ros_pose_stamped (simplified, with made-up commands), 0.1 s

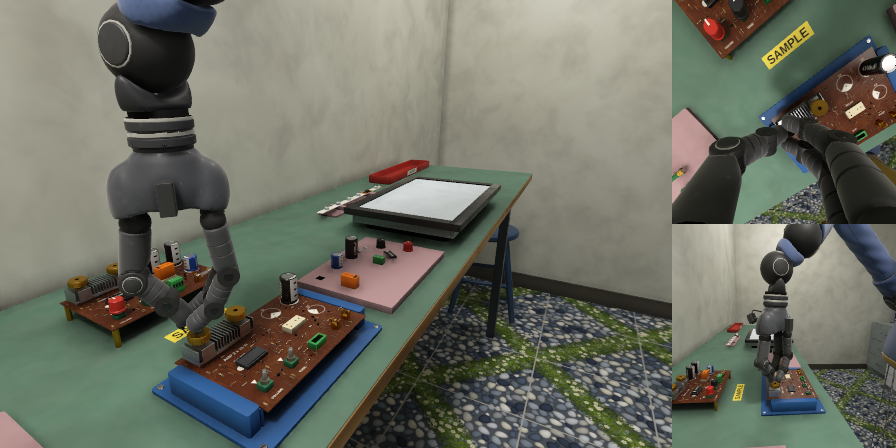R 660 308 91, 2 -1 -100, -48 -88 0, 0, tips 0 -6 176, 15 6 178, -15 7 178. Camera 279 472 311, 65 -69 -31, -73 -69 -1
pose: {position: {x: 0.6599, y: 0.3083, z: 0.0913}, orientation: {x: 0.969, y: -0.248, z: 0.010, w: 0.005}}
gripper: {position: 0.0000}
thumb: {thumb_x: 0.0000, thumb_y: -0.0063, thumb_z: 0.1755}
index: {index_x: 0.0152, index_y: 0.0061, index_z: 0.1776}
middle: {middle_x: -0.0152, middle_y: 0.0068, middle_z: 0.1776}

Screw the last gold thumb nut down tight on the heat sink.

pose: {position: {x: 0.6583, y: 0.3110, z: 0.0910}, orientation: {x: 0.998, y: -0.063, z: 0.006, w: 0.005}}
thumb: {thumb_x: 0.0000, thumb_y: -0.0066, thumb_z: 0.1758}
index: {index_x: 0.0152, index_y: 0.0060, index_z: 0.1772}
middle: {middle_x: -0.0152, middle_y: 0.0059, middle_z: 0.1773}
